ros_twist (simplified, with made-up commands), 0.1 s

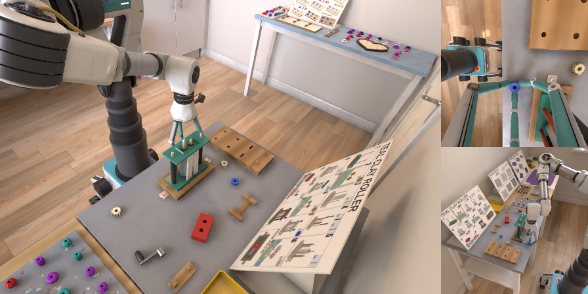R 381 -9 14, 0 0 -100, 89 -46 0, 23, tips 0 -17 200, 16 9 200, -16 9 200. Base. Camera 835 -450 637, -41 60 -69, 76 64 10

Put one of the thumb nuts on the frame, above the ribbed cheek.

twist: {linear: {x: 0.000, y: 0.000, z: 0.000}, angular: {x: 0.00, y: 0.00, z: 0.00}}
gripper: {position: 0.008}
thumb: {thumb_x: 0.000, thumb_y: 0.045, thumb_z: -0.018}
index: {index_x: -0.053, index_y: -0.041, index_z: -0.018}
middle: {middle_x: 0.053, middle_y: -0.032, middle_z: -0.018}
cmd_vel: {linear: {x: 0.000, y: 0.000}, angular: {z: 0.00}}
